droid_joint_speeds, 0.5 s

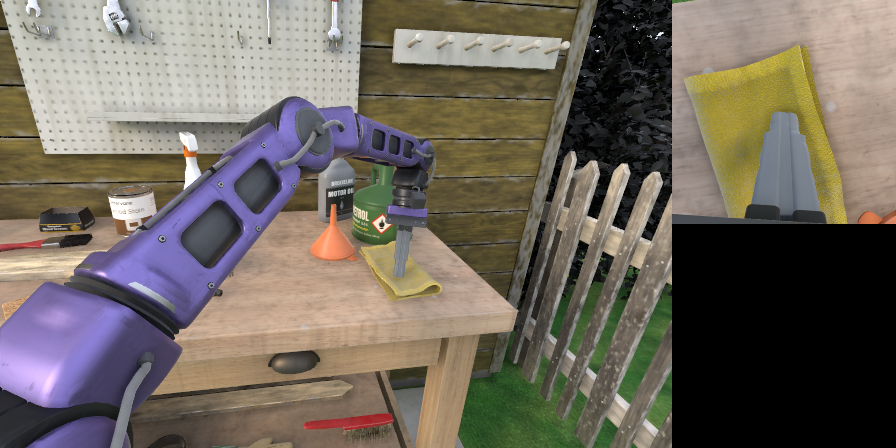R joints 40 61 -29 48 18 91 -36, 382 -481 32, -24 17 -96, 43 90 6, 0. Torso joints 70. Camera -159 -137 379, 87 -32 -36, -34 -94 2

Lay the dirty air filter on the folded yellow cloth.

[-0.13, -0.18, -0.11, 0.43, -0.06, -0.02, -0.09, 1.00, 0.000]
